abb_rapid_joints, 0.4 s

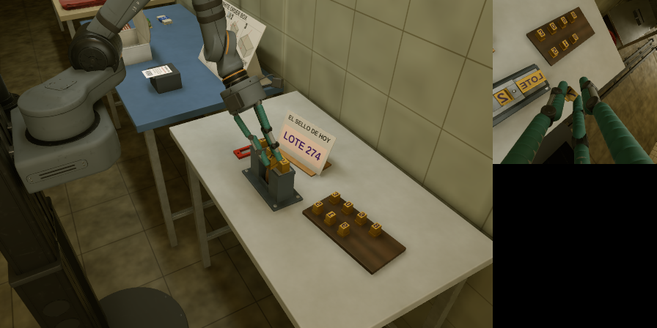R joints -42 60 37 131 79 -37 83, 494 -157 996, 17 -58 -80, 21 -77 60, 26. Torso joints 868. Base. Camera 100 -821 1601, 34 70 -63, 89 -45 -3
MoveAbsJ [-41.8,60.3,37.3,131.5,79.0,-37.0,82.7], vmax, fine, tool0;
g_MoveTo 25.9;
Set_torso [868.2];
Set_base [0.0,0.0,0.0];

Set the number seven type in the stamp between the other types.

MoveAbsJ [-39.0,37.1,43.1,113.7,130.3,-48.8,67.7], vmax, fine, tool0;
g_MoveTo 0.5;
Set_base [0.0,-0.3,0.0];
